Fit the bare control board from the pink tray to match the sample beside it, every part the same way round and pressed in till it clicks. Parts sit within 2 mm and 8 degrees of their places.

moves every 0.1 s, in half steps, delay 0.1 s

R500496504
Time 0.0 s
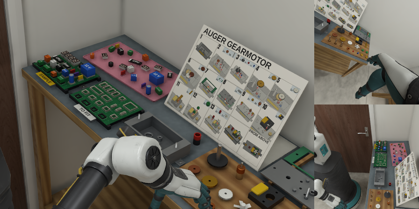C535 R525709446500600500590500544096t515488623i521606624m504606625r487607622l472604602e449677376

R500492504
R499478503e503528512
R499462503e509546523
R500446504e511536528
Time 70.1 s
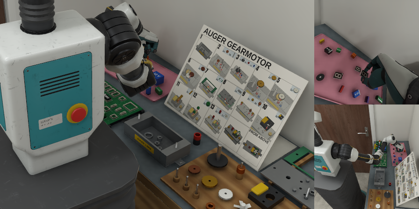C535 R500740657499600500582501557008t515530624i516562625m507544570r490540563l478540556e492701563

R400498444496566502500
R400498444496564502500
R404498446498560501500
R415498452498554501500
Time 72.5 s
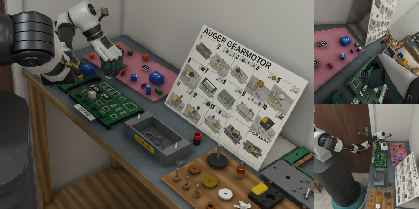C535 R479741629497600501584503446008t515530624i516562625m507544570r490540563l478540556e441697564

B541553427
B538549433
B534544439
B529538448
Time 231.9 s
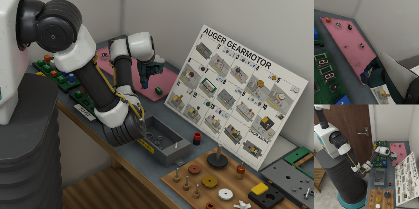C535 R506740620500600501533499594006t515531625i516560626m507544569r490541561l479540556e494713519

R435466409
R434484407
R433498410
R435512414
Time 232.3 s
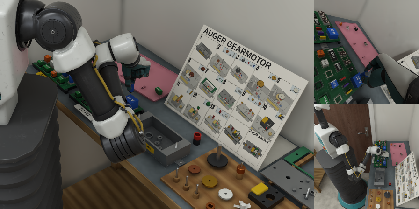C535 R493736601500600501533499594006t515531625i516560626m507544569r490541561l479540556e490713502

R442526424
R456540445
R473548466
R487540486
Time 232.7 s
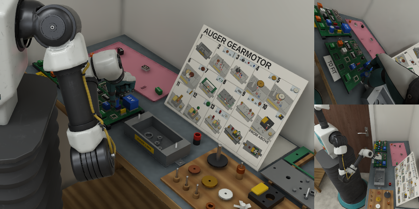C535 R484743588500600501533499594006t515531625i516560626m507544569r490541561l479540556e473715488

R495526498
R499512503
hold
hold
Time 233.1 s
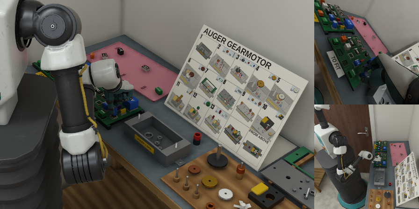C535 R484747588500600500533500594006t515531625i516560626m507544569r490541561l479540556e471715487

hold
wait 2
R497498504
R498498505
hold
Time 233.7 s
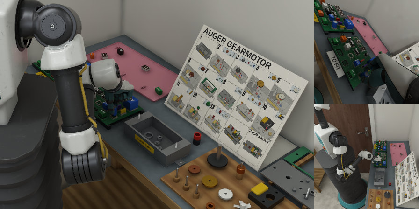C535 R484747588500600500533500594006t515531625i516560626m507544569r490541561l479540556e471716487

R497498504
hold
hold
hold
R495500503501500497500
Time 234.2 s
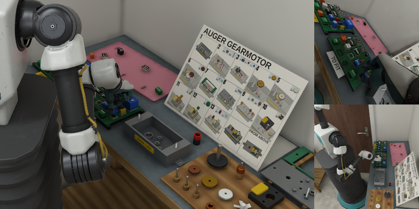C535 R484747588500600500533500594006t515531625i516560626m507544569r490541561l479540556e470716487

R495504503
R495506503
R497508504
R499508503
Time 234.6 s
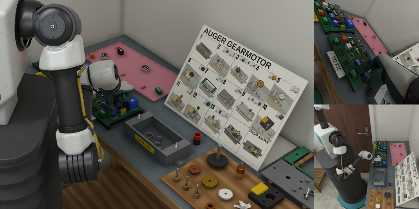C535 R484748588501600501533499594006t515531625i516560626m507544569r490541561l479540556e468716487

R499506503
R498504501
hold
hold
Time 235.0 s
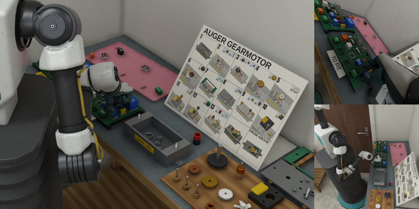C535 R484749589501600501533499594005t515531625i516560626m507544569r490541561l479540556e468716487

R498502501t501515495i502486495
R498506501t503528488i505474488m500500499l500500499
R497510499497500499500t505539480i508463479m500500497r499501498l500501498
R499516498r499500497
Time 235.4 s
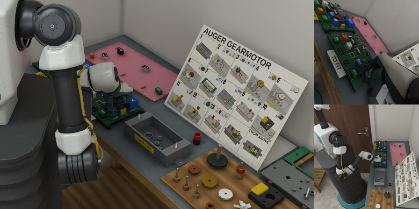C535 R484750588501600501533499594003t516533624i516559626m507544568r490541560l479540555e467716487

R498522496496500500500i508463479m500500497r500501497l500501498
R500528496m500500497r500501497l500501498
R500534496494500501500l500501498
R501536493
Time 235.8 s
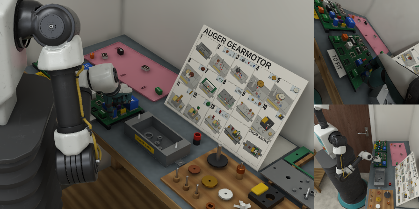C535 R484750588502600501533498594002t516534624i516559626m507544564r490542557l478542552e467716487

R501536493t504536482m500501499r500501499
R501536493
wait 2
R501518497496500502500
R499502503498500501500t503528488i506471486
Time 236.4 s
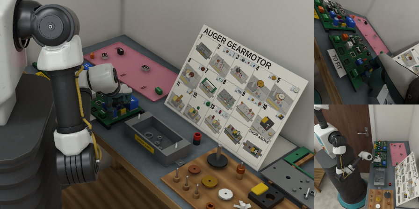C535 R484750588502600501533498594003t515534624i516559626m507545563r490543556l478542551e468716487

R499500503500500500500t501510497i502489497
R498500501t500499500i500501500
R497498499t500498500i500504500
R497496499t500497500i499505500
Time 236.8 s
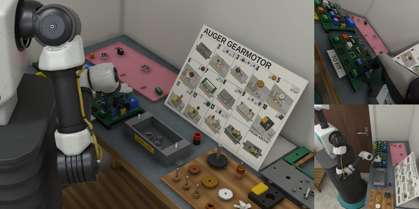C535 R484750589502600501533498594006t516531624i516560626m507545563r490543556l478542551e467716487

R498490501t499495500i499507500m500500502r500498503l500498503
R498480501i499506499m500499507r500497504l500499503
R496462502t500498500i500503499m500499505r500498507l500499504
R497450504t500501500i500499500
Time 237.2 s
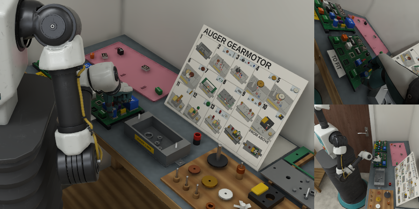C535 R484748588502600501533499594014t515527624i515567625m507544568r490541559l478541554e468716487

R502450508499502498500m499499504r500499503l501498504
R510460515498506496500i500498500r500500502
R523476535495516489500r500500502l501499503
R539490554491526482500m500500502r500500502
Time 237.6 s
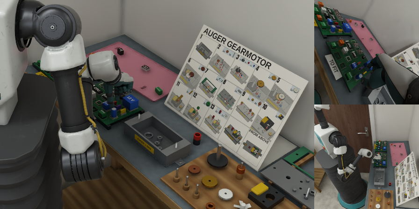C535 R485739590504600500535498593011t515528624i515566625m506543572r490540564l479539558e469719495

R552498573487534477500m500501502
R562498583483538475500r500500501
R567498590481540474500
R570500591481540474500
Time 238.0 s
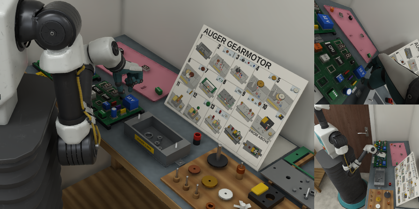C535 R497738604517598489557500582012t515528624i515566625m506543574r490540566l479539559e463723522

R568500587480540476500
R566500584479540479500
R562506575480536481500
R554518567482530484500
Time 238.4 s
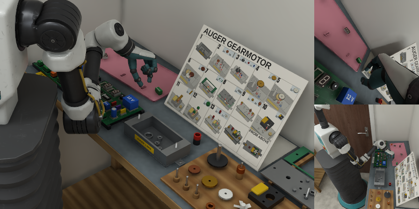C535 R511739621526591469577500564012t515528624i515566625m506543574r490540566l479539559e465717549

R544530555485524487500
R532540540489518490500
R519544522493512494500
R508534507
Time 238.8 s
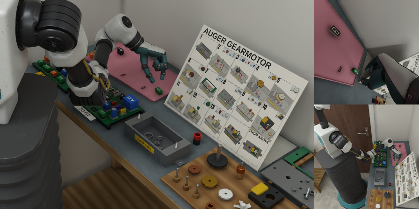C535 R520746631526585455586500551012t515528624i515566625m506543574r490540566l479539559e466709563

R502518499
R498506496
hold
hold
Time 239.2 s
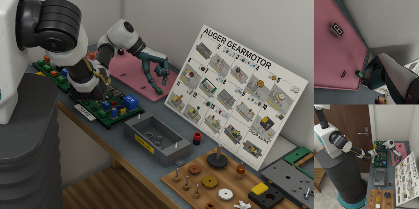C535 R520750631526585454587500549012t515528624i515566625m506543574r490540566l479539559e466709563

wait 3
R498496496
R497494495
hold
hold
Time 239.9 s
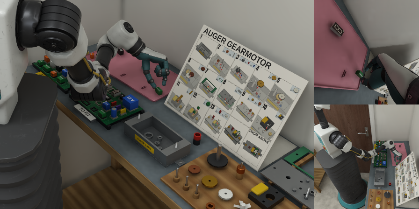C535 R520750631526585454587500550012t515528624i515566625m506543574r490540566l479539559e466709563

hold
R498506496
R498516496499498498500
R498522496
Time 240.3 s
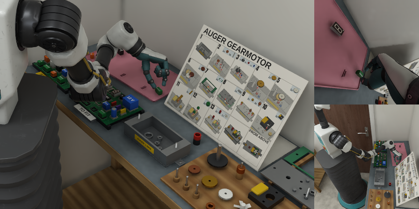C535 R520751630527585454587500550012t515528624i515566625m506543574r490540566l479539559e466710563

R497518499t500504500i500496500
R497512499
R497504499t500504500i500496500
Rt500504500i501496500
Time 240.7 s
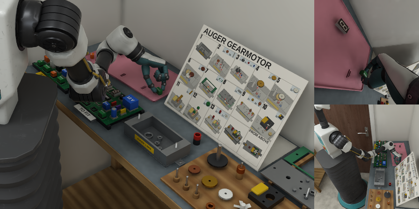C535 R520755631527585454586500550006t515532624i515562625m506543574r490540566l479539559e466710563

Ri501496500
Rt499504500i500495500
R498498496t500502499i500497499m500500499r500500499
Rm500500498r500501498l500500498
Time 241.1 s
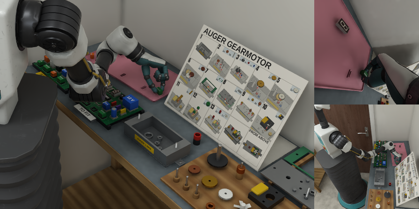C535 R520755631527585454586500550004t515533625i516560626m506543574r490540566l479539559e466710563

Rm500500497r500500497
Rm500500497r500500497l500500498
Rr500500498l500501498
hold
R497492499
R496484497500498500500
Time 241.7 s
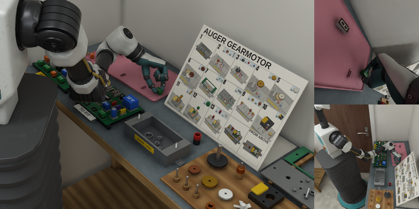C535 R520755630527585454586500550004t515533624i516560625m506544570r490540562l478540556e466710562

R491468495500488500500
R485452492500472500500
R476438487500454500500
R469430482500440500500
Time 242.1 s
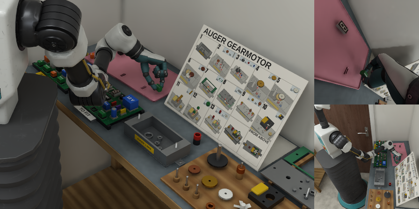C535 R519748630533585458579500561004t515533624i516560625m506544570r490540562l478540556e465714555

R465434477500430500500
R465450477500428500500
R465468477500426500500
R466482479500424500500
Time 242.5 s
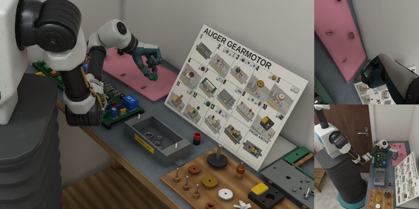C535 R513737626548585478541500591004t515533624i516560625m506544570r490540562l478540556e466720539

R467492478500426500500
R469498477500426500500
R470498479500426500500
R470498479500424500500
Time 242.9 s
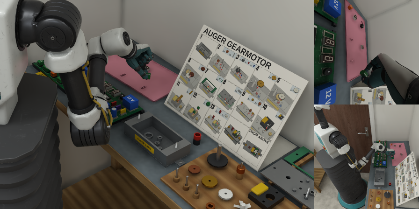C535 R507736623553584506490500599004t515533624i516560625m506544570r490540562l478540556e476720521

R471498481500428500500
R473500480498432501500
R479502483499444503500t501503499m500500499
R487508491499462503500
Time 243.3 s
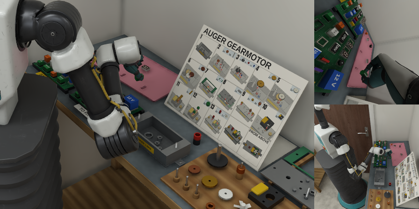C535 R501736620545584530444500583004t515533624i516560625m506544570r490540562l478540556e497711509

R492508497501480502500
R496504500500492500500
R498500501
hold
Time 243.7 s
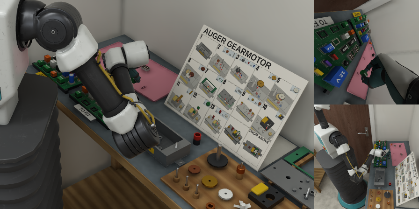C535 R499737619540584536433500574004t516533624i516560625m506544570r490540562l478540556e501708507

hold
hold
hold
R497500504
hold
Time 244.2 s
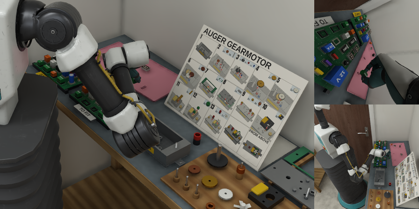C535 R499738619540584536433500574004t516533624i516560625m506544570r490540562l478540556e501708507

hold
hold
B499499503
B494496511
B488492523
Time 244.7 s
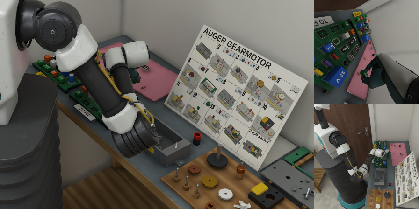C535 R499738619540584536433500574004t516533624i516560625m506544570r490540562l478540556e501708508

B481487536
B475483547
B470479556
B466476564
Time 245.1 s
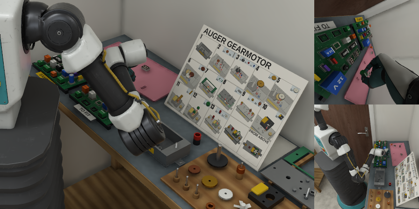C535 R493738621536584540425500566004t516533624i516560625m506544570r490540562l478540556e509707510

B464473570
B462472574
B462471575
B461471576
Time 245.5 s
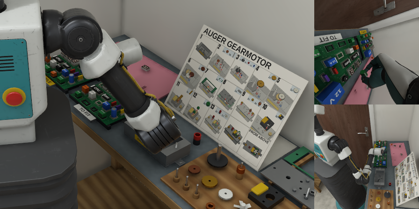C535 R482738620527584546414500550004t516533624i516560625m506544570r490540562l478540556e519708515

B462472573
R498498501 B465475567
B469478560
B474482551
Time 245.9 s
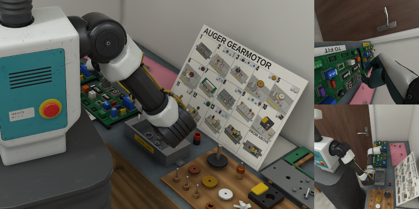C535 R471738617517584551405500532004t516533624i516560625m506544570r490540562l478540556e528708522

B479485541
B485490528
B491494516
hold
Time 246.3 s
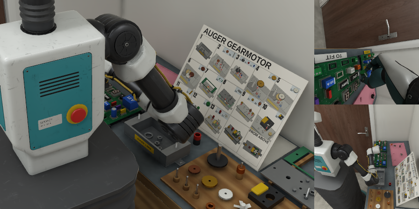C535 R465738615511584552402500521004t516533624i516560625m506544570r490540562l478540556e531708526

hold
hold
hold
hold
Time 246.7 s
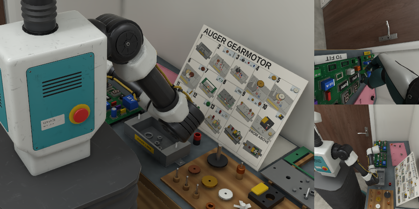C535 R464738615511584552402500521004t516533624i516560625m506544570r490540562l478540556e531708526

R500492496500492500500
R498488490500480500500
R494488483500460500500
R491494477500444500500
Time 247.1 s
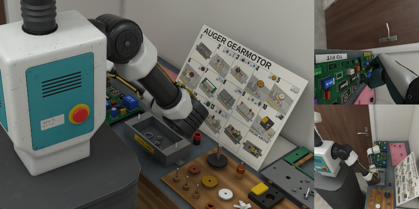C535 R464737614506584553401500512004t516533624i516560625m506544570r490540562l478540556e539702529

R490498474498432501500
R492504473498428501500
R492516475498428501500
R491528476500432500500
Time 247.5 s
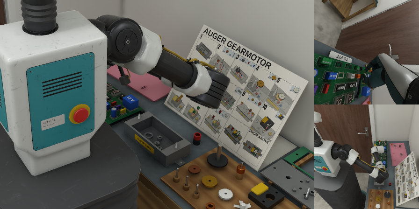C535 R462737609482585550406500466004t516533624i516560625m506544570r490540562l478540556e548685540

R489540481498446501500
R490548485498462501500
R494542492498480501500
R496530495
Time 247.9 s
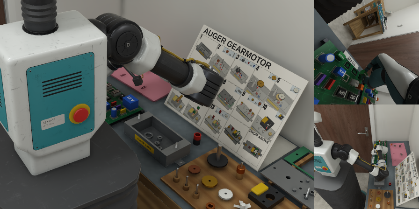C535 R460746605466585541423499437004t516533624i516560625m506544570r490540562l478540556e541694540

R497514499
R499504498
hold
hold
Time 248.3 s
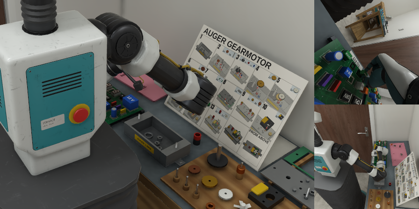C535 R460749605465585540424499436004t516533624i516560625m506544570r490540562l478540556e539696540

hold
R498500501501496502500
R498504501502492504500
R498508501
R497508499
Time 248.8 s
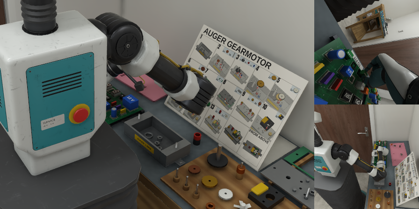C535 R460750605462584540426498433004t516533624i516560625m506544570r490540562l478540556e538697540

R499508498
R499506498
hold
hold
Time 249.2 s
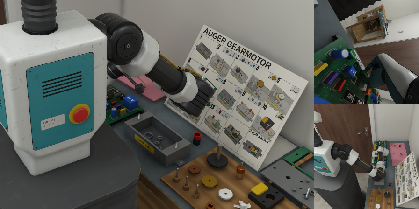C535 R460752605462584540426498433004t516533624i516560625m506544570r490540562l478540556e538698539

hold
Rt500501500i500499500
Rt499500500i500499500
R498498501t500498500i500502500
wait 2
Rt501500500
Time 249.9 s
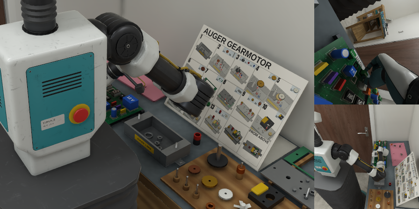C535 R460752605462584540426498433006t515531624i516562625m506544570r490540562l478540556e537698539

R497496499
R497494499
R497490499t499500500i499502500m500500502r500500501l500500501
R497484499t499499500r500500502l500500502
R496476497498500496500m500500502
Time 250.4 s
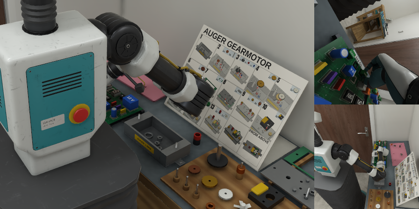C535 R460751605462584540426498433007t516531624i515563625m506544571r490540563l478540556e538697540

R495468498491500491500t500498501m500500502r500500502
R490468498480498481500m500500502r500500502l500500501
R484478499467498469500m500500502
R479490499460500462500
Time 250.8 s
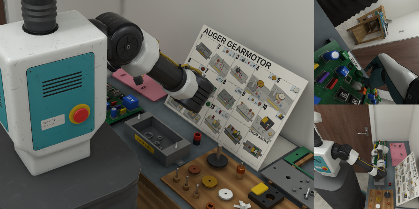C535 R460746604470590531426499432009t515529625i515564625m506544573r490540565l478540558e531700544

R478496500455500457500l501499501
R481500498460500462500
R485504496471500472500
R493508494483500484500
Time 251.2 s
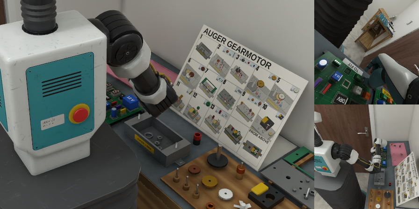C535 R457746603495600504426500433010t515529625i515564625m506544574r490540566l479539559e508708551

R498508496
R501510497
R499512498
R498516496
